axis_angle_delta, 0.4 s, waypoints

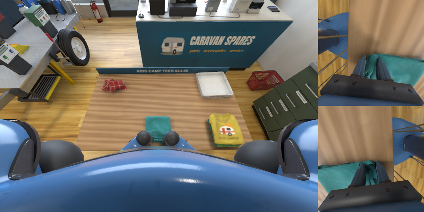R 233 -68 18, 13 0 -99, -99 0 -13, 32. L 234 79 19, 13 0 -99, 99 1 13, 32. Base. Head 0 62. Camera 94 0 807, 47 0 -88, 0 -100 0

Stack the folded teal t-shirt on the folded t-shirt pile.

right position: 0.5 0.0 -0.2; rotation: 0.03 -1.00 0.02 2.5; gripper: 2.2
left position: 0.5 0.0 -0.2; rotation: -0.02 -1.00 -0.04 2.2; gripper: 2.2
base: 0.0 0.0 0.0
